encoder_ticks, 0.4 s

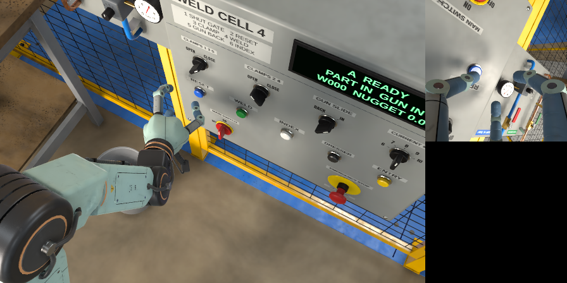R joints -1 9 142 -25 -46 -78, 500 85 1079, 86 32 -40, -34 94 3, 61, tips 0 -38 147, 34 19 147, -34 19 147. Torso joints 288. Camera 138 -265 1941, 34 25 -91, 50 -86 -5
2039,2149,3662,1759,1525,1159,61,0,-38,147,34,19,147,-34,19,147,288

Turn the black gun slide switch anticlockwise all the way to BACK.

2189,2075,3695,1627,1508,1360,57,0,-37,146,32,18,146,-32,18,146,288
